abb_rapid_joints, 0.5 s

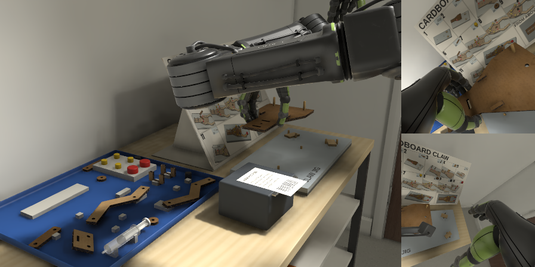R joints 113 8 -79 100 -102 101 -90, 422 61 361, 0 0 -100, 100 0 0, 96, tips 15 -12 123, 21 106 124, 4 106 125, -13 107 122, -28 104 102. L joints 65 54 -67 131 43 -112 101, 418 250 148, -1 0 -100, -78 -63 0, 50, tips 15 -12 124, 21 -77 125, 4 -77 125, -13 -76 121, -28 -73 109. Torso joints 415. Base. Camera -465 675 450, 90 -28 -33, -29 -96 0
T_ROB_R: MoveAbsJ [113.2,7.9,-78.9,100.0,-102.1,101.2,-90.4], vmax, fine, tool0;
T_ROB_R: g_MoveTo 96.0;
T_ROB_R: Set_thumb [14.9,-12.0,123.1];
T_ROB_R: Set_index [21.1,105.6,124.2];
T_ROB_R: Set_middle [3.9,106.3,125.3];
T_ROB_R: Set_ring [-12.6,106.7,121.6];
T_ROB_R: Set_little [-28.2,104.3,102.2];
T_ROB_L: MoveAbsJ [64.5,54.0,-67.5,131.4,43.1,-112.1,101.5], vmax, fine, tool0;
T_ROB_L: g_MoveTo 49.7;
T_ROB_L: Set_thumb [15.2,-11.9,124.4];
T_ROB_L: Set_index [21.1,-76.7,125.5];
T_ROB_L: Set_middle [4.0,-76.5,125.4];
T_ROB_L: Set_ring [-12.7,-76.1,121.3];
T_ROB_L: Set_little [-27.6,-72.5,109.3];
Set_torso [415.3];
Set_base [0.0,0.0,0.0];

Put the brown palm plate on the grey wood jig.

T_ROB_R: MoveAbsJ [113.3,7.7,-78.8,99.9,-102.0,101.3,-90.4], vmax, fine, tool0;
T_ROB_L: MoveAbsJ [68.4,43.6,-85.6,123.6,38.3,-106.2,113.1], vmax, fine, tool0;
T_ROB_L: g_MoveTo 34.7;
T_ROB_L: Set_thumb [15.5,-22.8,123.5];
T_ROB_L: Set_index [21.0,-71.2,125.3];
T_ROB_L: Set_middle [4.1,-73.7,124.8];
T_ROB_L: Set_ring [-12.6,-74.2,120.9];
T_ROB_L: Set_little [-27.5,-72.4,109.2];
Set_base [0.0,0.1,0.0];
